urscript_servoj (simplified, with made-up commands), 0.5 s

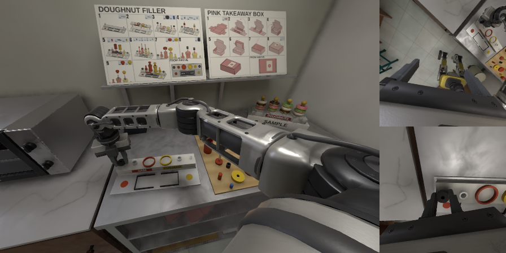R joints 80 8 -87 57 -99 86 -114, 543 -35 66, 0 0 -100, -27 -96 0, 27. L joints 160 39 -119 93 -38 108 -131, 330 200 468, 0 0 -100, 0 -100 0, 110. Torso joints 436. Base. Head -38 36. Camera 109 -53 485, 64 -49 -59, -61 -79 0
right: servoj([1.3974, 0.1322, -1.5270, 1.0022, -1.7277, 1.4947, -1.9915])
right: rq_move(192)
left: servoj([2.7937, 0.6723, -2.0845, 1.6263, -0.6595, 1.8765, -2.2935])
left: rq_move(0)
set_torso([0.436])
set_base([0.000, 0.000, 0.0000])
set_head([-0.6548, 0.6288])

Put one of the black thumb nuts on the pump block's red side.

right: servoj([1.3824, 0.1308, -1.5006, 1.0009, -1.7534, 1.5087, -1.1012])
right: rq_move(254)
left: servoj([2.7929, 0.6719, -2.0846, 1.6248, -0.6598, 1.8770, -2.2944])
set_base([0.000, 0.000, 0.0003])
set_head([-0.6537, 0.6275])
